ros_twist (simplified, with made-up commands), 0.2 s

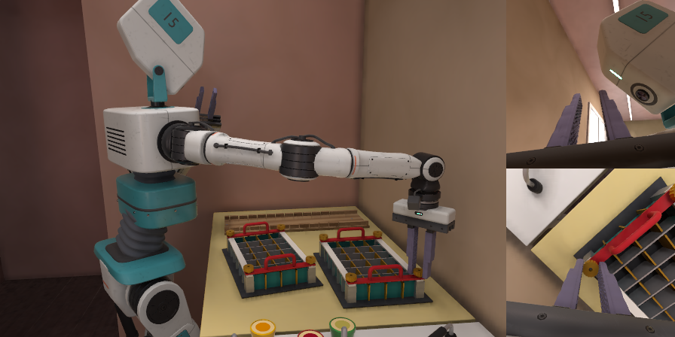R 433 -665 896, 0 0 -100, -13 99 0, 25. L 233 -26 1330, -14 -65 74, -92 36 14, 30. Base. Camera -396 -1131 1347, 57 79 -21, 81 -59 -3

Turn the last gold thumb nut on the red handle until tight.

right_twist: {linear: {x: 0.000, y: 0.000, z: 0.002}, angular: {x: 0.00, y: 0.00, z: -0.48}}
right_gripper: {position: 0.035}
left_twist: {linear: {x: 0.000, y: 0.000, z: 0.000}, angular: {x: 0.00, y: 0.00, z: 0.00}}
left_gripper: {position: 0.030}
cmd_vel: {linear: {x: 0.000, y: 0.000}, angular: {z: 0.00}}
